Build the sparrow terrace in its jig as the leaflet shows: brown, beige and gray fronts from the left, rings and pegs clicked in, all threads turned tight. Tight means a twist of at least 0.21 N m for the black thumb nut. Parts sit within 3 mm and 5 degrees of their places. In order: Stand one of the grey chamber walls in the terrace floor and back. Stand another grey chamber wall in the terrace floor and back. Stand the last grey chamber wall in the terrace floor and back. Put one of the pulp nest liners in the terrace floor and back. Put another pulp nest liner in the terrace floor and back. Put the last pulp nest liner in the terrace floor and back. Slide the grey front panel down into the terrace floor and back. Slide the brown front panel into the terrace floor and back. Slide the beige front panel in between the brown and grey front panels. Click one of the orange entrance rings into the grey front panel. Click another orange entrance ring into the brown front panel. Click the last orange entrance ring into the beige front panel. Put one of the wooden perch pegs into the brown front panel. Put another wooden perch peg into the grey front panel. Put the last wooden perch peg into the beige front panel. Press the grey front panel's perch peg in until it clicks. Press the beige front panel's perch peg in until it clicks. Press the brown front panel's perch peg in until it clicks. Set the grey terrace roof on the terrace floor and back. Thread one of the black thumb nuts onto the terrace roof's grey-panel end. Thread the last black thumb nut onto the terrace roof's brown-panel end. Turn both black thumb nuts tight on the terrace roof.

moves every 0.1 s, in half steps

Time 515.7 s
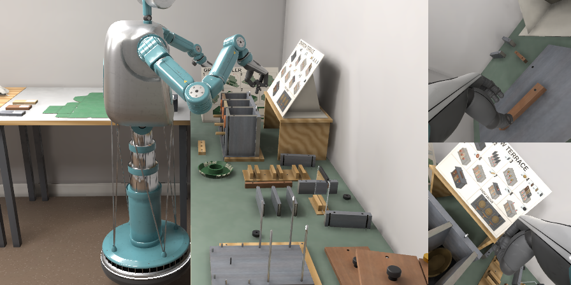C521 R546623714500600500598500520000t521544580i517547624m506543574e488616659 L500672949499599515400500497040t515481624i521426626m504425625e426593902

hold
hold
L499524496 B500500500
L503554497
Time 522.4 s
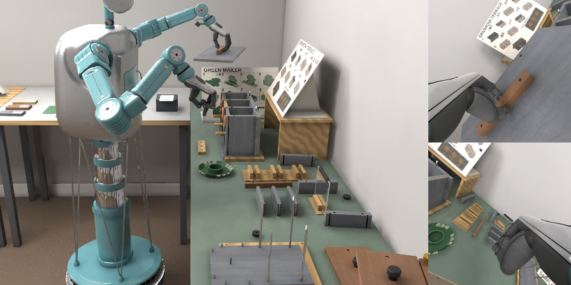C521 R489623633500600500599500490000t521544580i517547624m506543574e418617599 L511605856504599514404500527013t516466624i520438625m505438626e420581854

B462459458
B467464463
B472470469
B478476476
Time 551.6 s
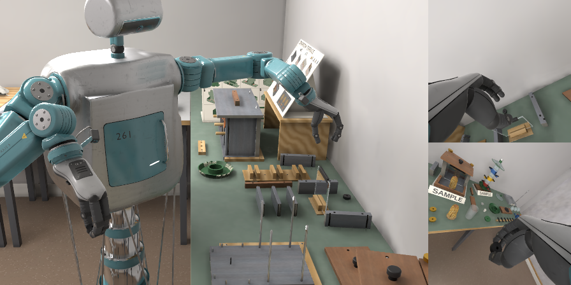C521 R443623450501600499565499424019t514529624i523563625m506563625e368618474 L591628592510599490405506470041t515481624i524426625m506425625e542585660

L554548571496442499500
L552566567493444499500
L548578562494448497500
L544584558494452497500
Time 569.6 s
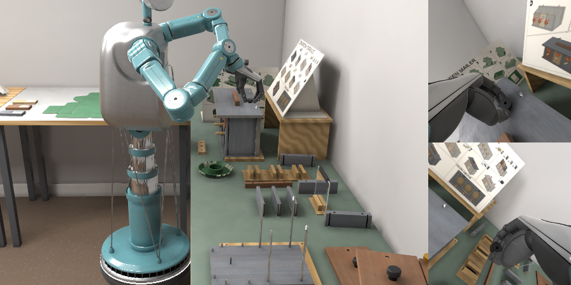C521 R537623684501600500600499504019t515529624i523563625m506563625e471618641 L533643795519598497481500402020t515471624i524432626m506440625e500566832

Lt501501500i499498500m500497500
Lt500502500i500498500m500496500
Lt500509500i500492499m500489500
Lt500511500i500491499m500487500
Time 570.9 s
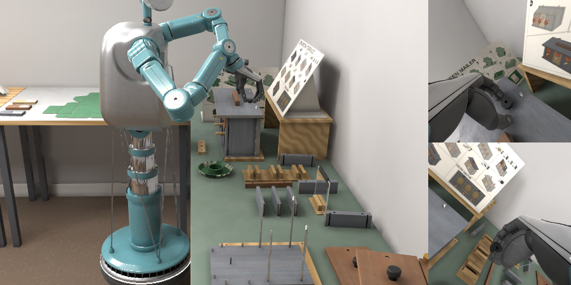C521 R537623684501600500600499504019t515529624i523563625m506563625e471618641 L533643795519598497481501402044t515483624i524424625m506423625e500566832

hold
hold
hold
hold
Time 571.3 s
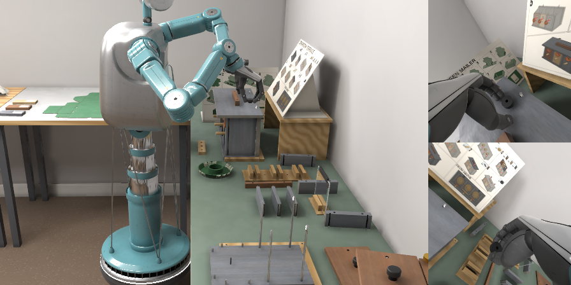C521 R537623684501600500600499504019t515529624i523563625m506563625e471618641 L533643795519598497481501402044t515483624i524424625m506423625e500566832

Lm500498500
hold
hold
hold
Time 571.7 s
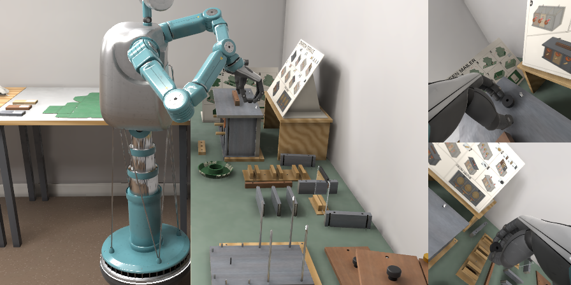C521 R537623684501600500600499504019t515529624i523563625m506563625e471618641 L533643795519598497481501402044t515483624i524424625m506423625e500566832

L503500500499496504500
L506500500500492508500m500499501
L507500499501490510500
L508498497500488508500
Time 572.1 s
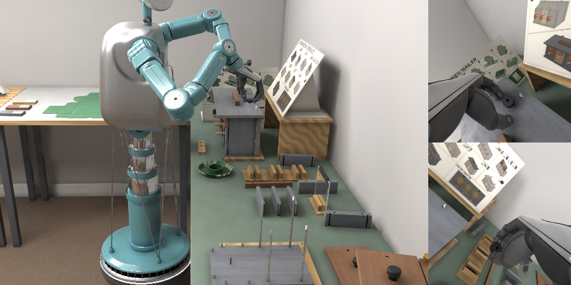C521 R537623684501600500600499504019t515529624i523563625m506563625e471618641 L534643795515599498485500401044t515483624i524424625m506422625e500567831

L508498500500488508500m500501500
L508498500501490510500
L507500499500490511500
L507500499500490508500
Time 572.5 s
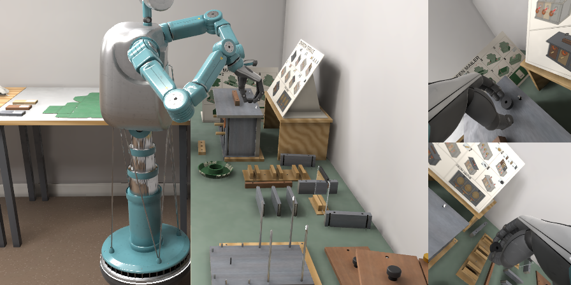C521 R537623684501600500600499504019t515529624i523563625m506563625e471618641 L535643794507600499494499400044t515483624i524424625m506423626e501568829

L507500501500490508500
L506502500501492507500
L506504500500492506500
L504504499500494506500
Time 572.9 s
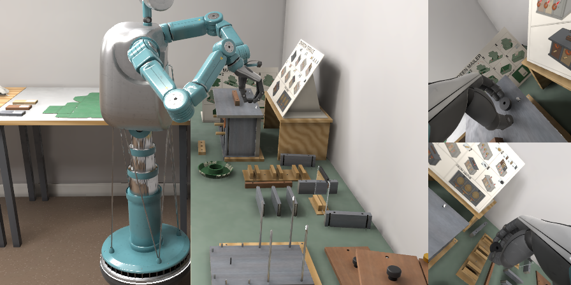C521 R537623684501600500600499504019t515529624i523563625m506563625e471618641 L536643794502600500500500400044t515483624i524424625m506423626e502570827

L503502500
hold
L500500500500498500500
hold
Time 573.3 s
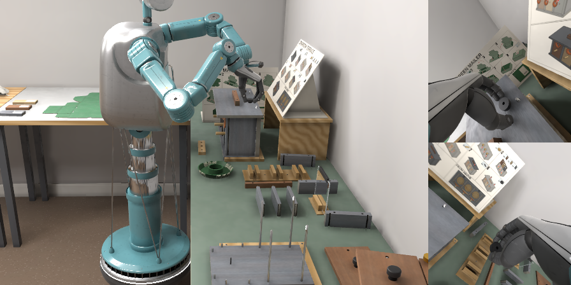C521 R537623684501600500600499504019t515529624i523563625m506563625e471618641 L537643794500600500502500400044t515483624i524424625m506423626e502571826

hold
L506498500
L508498500
L508498500
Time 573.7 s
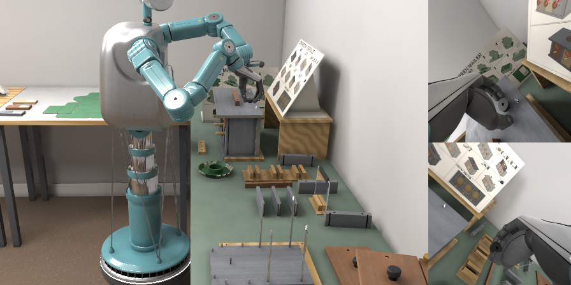C521 R537623684501600500600499504019t515529624i523563625m506563625e471618641 L538643794500600500503500400044t515483624i524424625m506423626e502571826

hold
L500500500
hold
hold
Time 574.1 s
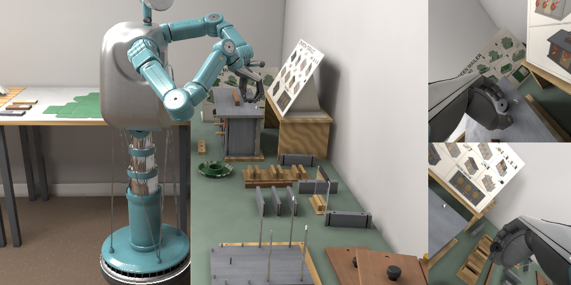C521 R537623684501600500600499504019t515529624i523563625m506563625e471618641 L538643794500600500503500400044t515483624i524424625m506423626e502571826

Lt500495500i500505500m500505500
hold
Lm500505500
Lt500496500i500505500m500505500
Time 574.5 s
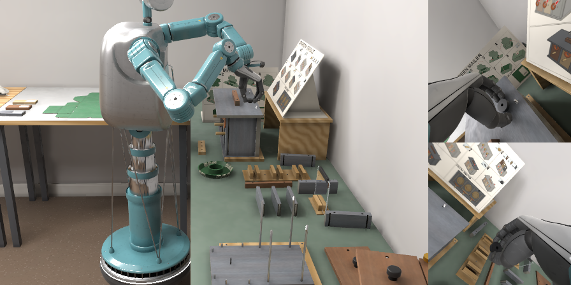C521 R537623684501600500600499504019t515529624i523563625m506563625e471618641 L538643794500600500503500400034t515478624i524429625m506428626e502571826

Lm500505500
Lt500497500i500505500m500506500
Lt500496500i500505500m500506500
Li500505500m500506500
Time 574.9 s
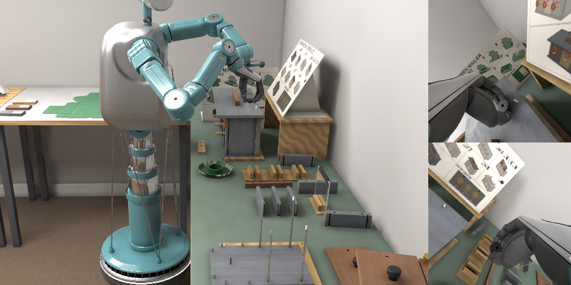C521 R537623684501600500600499504019t515529624i523563625m506563625e471618641 L538643794500600500503500400026t516475624i524434625m506434626e502571826

Lt500496500i500505500m500506500
Lt500501500i500505500m500500499
Lt500494498i500502499m500503498
Lt501483496i499505498m500507497
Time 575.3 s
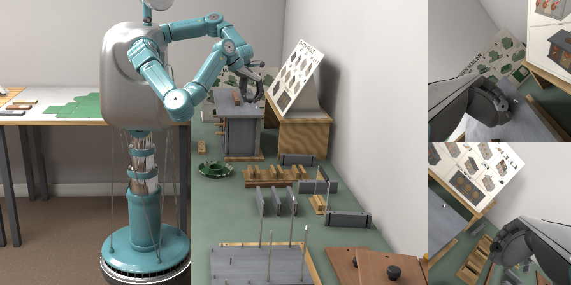C521 R537623684501600500600499504019t515529624i523563625m506563625e471618641 L538643794500600500503500400022t515474624i524438625m506437625e502571826

Lt502475493i498508497m499511496
Lt502478493i498510497
L500490500t502478493i498512496m499512495
L500470500t502478493
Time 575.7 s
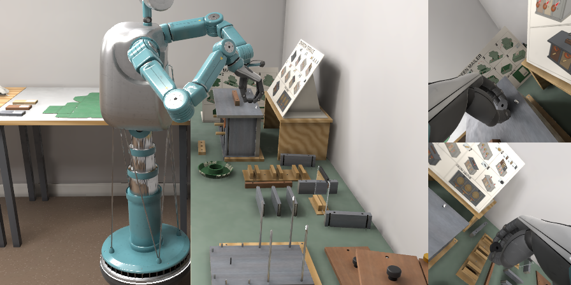C521 R537623684501600500600499504019t515529624i523563625m506563625e471618641 L538642794500600500503500400019t516472624i524437625m506438625e502570826

L508460500m500513495
L524464496t502477492
L534474492t502476492i498513496
L535484493
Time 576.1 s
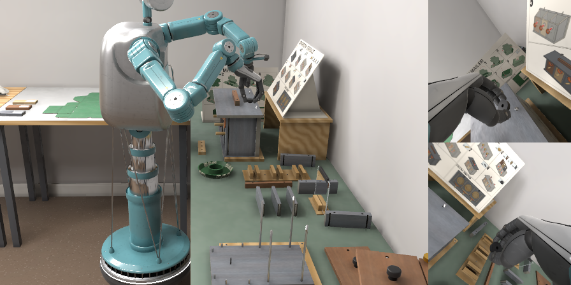C521 R537623684501600500600499504019t515529624i523563625m506563625e471618641 L543635793500600500503500400019t515472624i524438625m506438626e502568824

L527494496t502475491
L513498499
hold
hold
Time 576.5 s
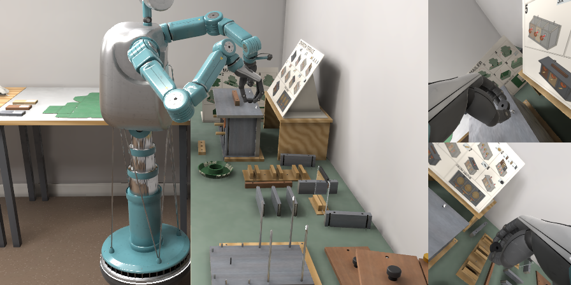C521 R537623684501600500600499504019t515529624i523563625m506563625e471618641 L546634793500600500503500400019t515472624i524438625m506438626e502569821

L499516499501500499500
Rt502525491i499488496 L497532500e503508494
L497534500e503512494
L500522500
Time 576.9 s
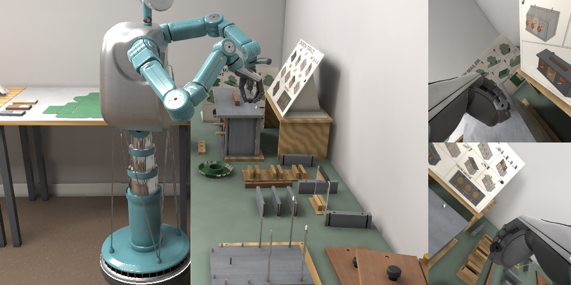C521 R537623684501600500600499504019t515529624i525563625m506563625e471618641 L545640793500600500503500400019t515472624i524438625m506438626e502570821

L500516500
L500514500
hold
hold
